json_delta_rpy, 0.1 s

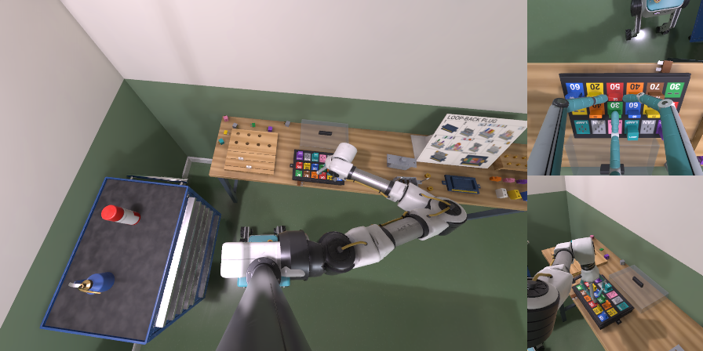R 447 -355 78, 14 -2 -99, 61 79 7, 33, tips 0 -23 199, 20 12 200, -19 11 199. Base. Camera 35 -12 1095, 36 0 -93, -1 -100 -1

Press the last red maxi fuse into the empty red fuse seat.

{"arm": {"grip": 0.20}}
